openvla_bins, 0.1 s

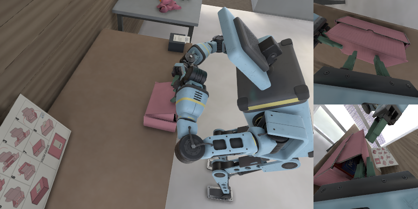R 92 -103 1215, -42 74 -52, -30 -66 -69, 7. L 88 -46 1122, -37 35 86, -26 85 -46, 50. Base. Camera 1762, 6 -64 -77

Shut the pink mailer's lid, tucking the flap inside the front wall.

128 128 128 128 128 128 60 128 128 128 128 128 128 116 128 128 128
